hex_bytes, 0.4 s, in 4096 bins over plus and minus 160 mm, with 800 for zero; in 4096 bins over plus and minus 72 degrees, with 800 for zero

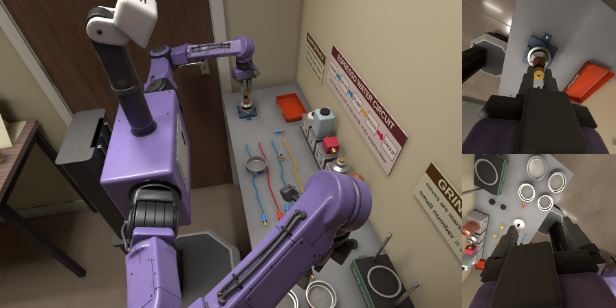R 116 566 230, 0 100 0, -69 0 -73, 94. L -2 768 1093, 0 100 0, 93 0 36, 23. Base. Camera 888, -6 73 68, 100 9 0

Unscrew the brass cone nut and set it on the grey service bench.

8008008008008008000008057FC8077F5803B9BA65800800800
